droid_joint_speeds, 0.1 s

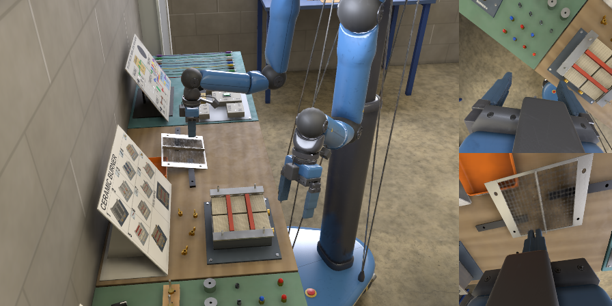R joints 2 -1 106 0 -101 14, 442 -228 929, 6 -1 -100, -27 -96 -1, 3. L joints 37 -7 134 0 -110 -27, 348 416 1050, 24 18 -96, 18 -97 -14, 94. Torso joints 804. Base. Camera 826 1230 1841, -29 -78 -56, -93 36 -2

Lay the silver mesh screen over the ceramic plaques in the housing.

[0.21, -0.02, -0.36, 0.00, 0.70, -0.27, 0.79, 0.01, 0.00, 0.00, 0.01, 0.00, -0.01, 0.00, 0.000, 0.000, 0.000, 0.00]
